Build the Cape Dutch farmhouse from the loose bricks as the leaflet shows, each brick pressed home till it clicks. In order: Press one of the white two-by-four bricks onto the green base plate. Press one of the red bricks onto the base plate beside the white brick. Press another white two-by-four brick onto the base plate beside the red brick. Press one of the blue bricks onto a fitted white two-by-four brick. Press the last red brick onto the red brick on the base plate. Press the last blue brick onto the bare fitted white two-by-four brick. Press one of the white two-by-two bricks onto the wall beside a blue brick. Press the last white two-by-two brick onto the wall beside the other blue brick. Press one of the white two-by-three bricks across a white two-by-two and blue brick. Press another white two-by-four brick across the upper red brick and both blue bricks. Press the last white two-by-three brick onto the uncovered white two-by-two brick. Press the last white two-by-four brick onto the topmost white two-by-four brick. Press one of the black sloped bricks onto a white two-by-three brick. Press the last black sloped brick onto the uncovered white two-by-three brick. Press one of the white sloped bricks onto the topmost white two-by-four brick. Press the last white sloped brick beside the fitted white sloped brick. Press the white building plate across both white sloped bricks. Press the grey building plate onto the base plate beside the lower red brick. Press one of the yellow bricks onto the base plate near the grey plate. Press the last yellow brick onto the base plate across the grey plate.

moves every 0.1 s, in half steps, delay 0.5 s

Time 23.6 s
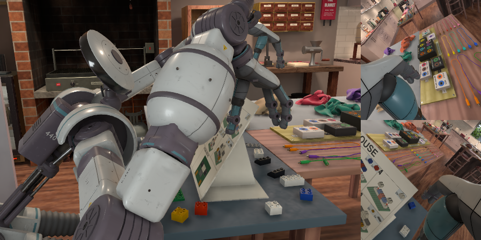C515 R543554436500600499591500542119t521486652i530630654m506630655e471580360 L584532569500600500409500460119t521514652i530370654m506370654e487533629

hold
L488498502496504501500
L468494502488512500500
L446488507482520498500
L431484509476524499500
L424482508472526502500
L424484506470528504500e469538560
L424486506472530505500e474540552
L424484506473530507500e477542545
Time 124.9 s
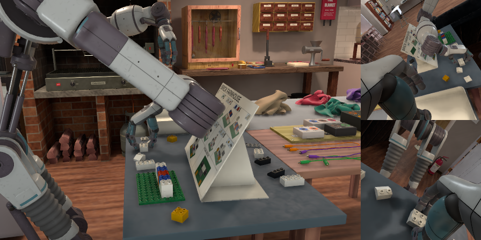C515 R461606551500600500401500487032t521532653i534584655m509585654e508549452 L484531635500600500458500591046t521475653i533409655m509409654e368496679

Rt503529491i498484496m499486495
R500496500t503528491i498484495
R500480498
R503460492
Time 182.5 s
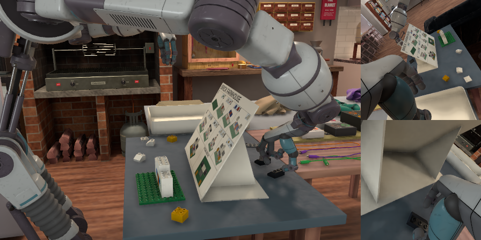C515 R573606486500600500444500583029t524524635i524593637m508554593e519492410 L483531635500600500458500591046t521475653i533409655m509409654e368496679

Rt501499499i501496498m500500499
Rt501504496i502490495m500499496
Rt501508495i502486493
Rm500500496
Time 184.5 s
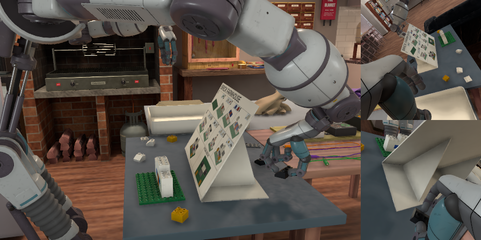C515 R569596454500600501424500565013t525534633i526580636m509556579e511486395 L484531635500600500458500591046t521475653i533409655m509409654e368496679

R395476463498470502500
R396472471498470502500
R390478474498472502500
R391476480500472502500
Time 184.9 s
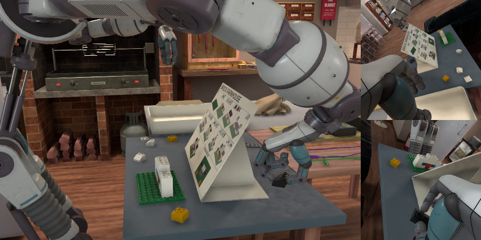C515 R558592435500600501412500548013t525534633i526580636m509556579e501483383 L484531635500600500458500591046t521475653i533409655m509409654e368496679

R388480494500472502500
R391486514499470504500
R398494541499470504500
R407502562498472502500
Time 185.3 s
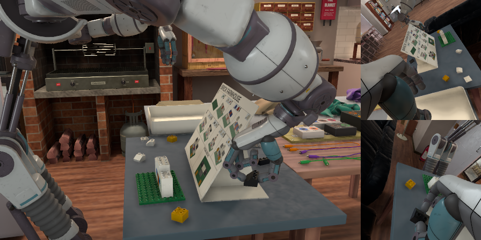C515 R536587427500600500404500528013t525534633i526580636m509556579e487480370 L483531635500600500458500591046t521475653i533409655m509409654e368496679

R417508579500472502500
R426510584501472504500e552502532
R434512581501474504500
R441514574500478502500
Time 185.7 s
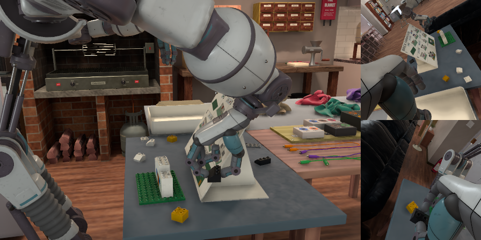C515 R516584426500600500401500511013t525534633i526580636m509556579e473480361 L483531634500600500458500591046t521475653i533409655m509409654e368496679

R447522561502484502500
R460526547502492502500
R475528529
R490528513
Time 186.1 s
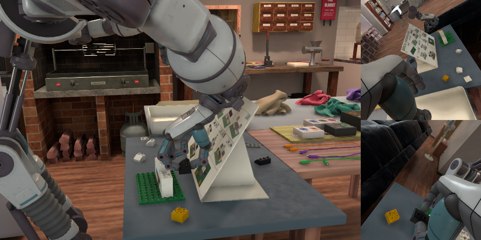C515 R497585443499600499401499488013t525534633i526580636m509556579e478481364 L483531635500600500458500591046t521475653i533409655m509409654e368496679

R496518502
Rt499511496i503484491
R500500500
hold
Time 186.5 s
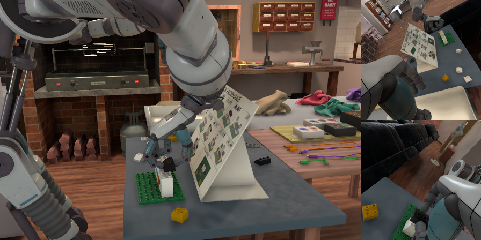C515 R487589455499600499402498478013t525534633i526580636m509556579e489483372 L483531635500600500458500591046t521475653i533409655m509409654e368496679

hold
hold
R499502506496506501500e511498511
R495506511494510501500e518496516
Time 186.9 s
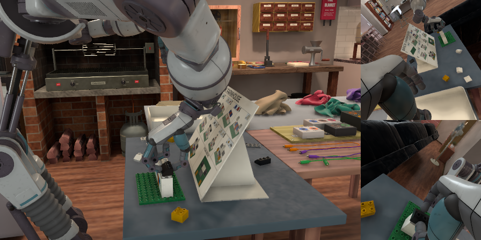C515 R486592455498600499402498479013t525534633i526580636m509556579e491484374 L484531635500600500458500591046t521475653i533409655m509409654e368496679

R497508510e514500512
R499512504
R500514500
R500516498
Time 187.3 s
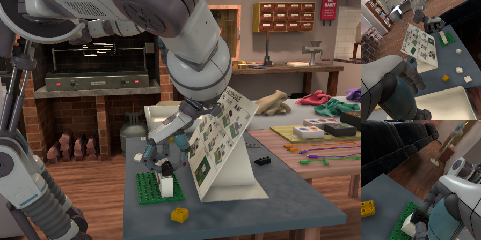C515 R486593456498600500402498479013t524534633i526580636m509556579e491484374 L483531635500600500458500591046t521475653i533409655m509409654e368496679

R500522498
R500528498
R500526498t502512495i503485494
hold
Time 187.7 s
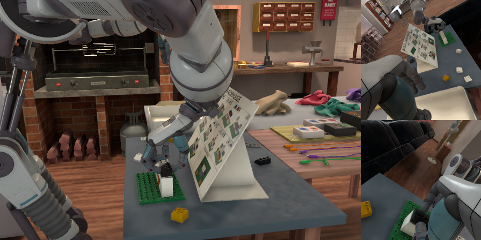C515 R486594457498600497401497483013t524534633i526580636m509556579e494484376 L484531635500600500458500591046t521475653i533409655m509409654e368496679

hold
hold
R500510498t501509497i501488496
R500502500t500503499i500496499
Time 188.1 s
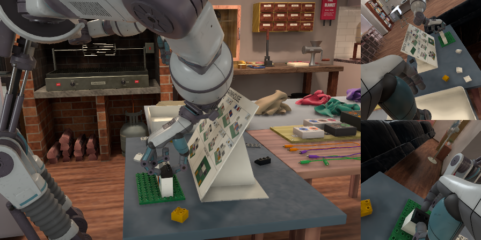C515 R486596457498600497402497483014t524534633i526580634m509556579e495485377 L483531635500600500458500591046t521475653i533409655m509409654e368496679

R500500500t500499500i500500499
R500500500i500501500
Rt500498500
Rt500498500i500501500
R500500500t500496500i500503500
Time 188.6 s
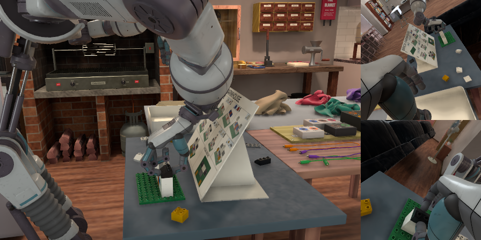C515 R486596457498600497402497483014t525534633i527580635m509556579e495485377 L483531635500600500458500591046t521475653i533409655m509409654e368496679

R500498500t500492502i499509500m500499504
R500492500t499490504i498511502m500498508
R500484500t499493505i497510504m500498509
R502470500t499497502m500499509
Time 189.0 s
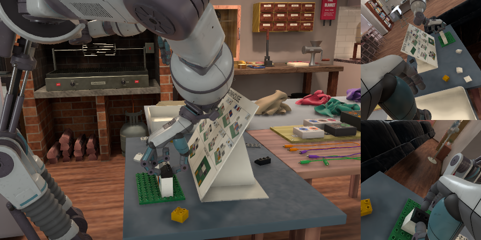C515 R486596457498600497402497483015t525533633i527581635m509556579e495485377 L483531635500600500458500591046t521475653i533409655m509409654e368496679

R506458503500502500500m500500506
R521444509499512496500m500501504
R536436518501524492500m500501502e480478482
R549434524501532490500e482478484
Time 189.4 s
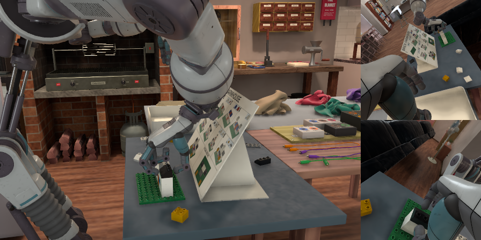C515 R486595457498600497402497483026t525525634i526589635m509555582e494485377 L484531635500600500458500591046t521475653i533409655m509409654e368496679

R558434529501534490500m500500501e489480489
R560436531501534490500
R563436534500534488500
R563438534498536488500
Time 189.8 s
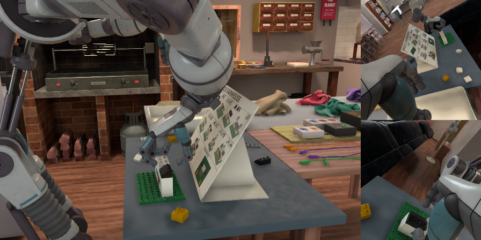C515 R488587458499600497401498486032t524522636i524594639m509554591e491483374 L483531635500600500458500591046t521475653i533409655m509409654e368496679

R561438537498536488500
R561438537498534488500
R561438539498534488500
R561438539497534488500e520474518
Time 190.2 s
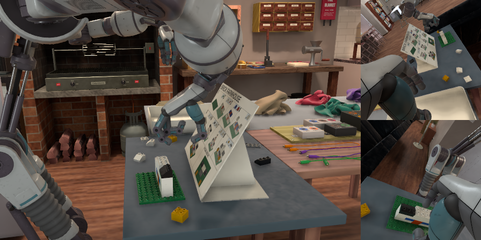C515 R499573464506600497401506509032t524522636i524594639m509554593e489479371 L483531635500600500458500591046t521475653i533409655m509409654e368496679

R561438539495534489500
R566440540497528490500
R570442542497522494500
R578448543
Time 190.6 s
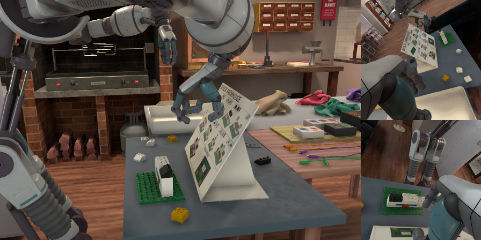C515 R512560471513599493407515534032t524522636i524594639m509554593e490476372 L483531635500600500458500591046t521475653i533409655m509409654e368496679

R584456544500504498500e549470556
R588468541
R586476540
R571490531
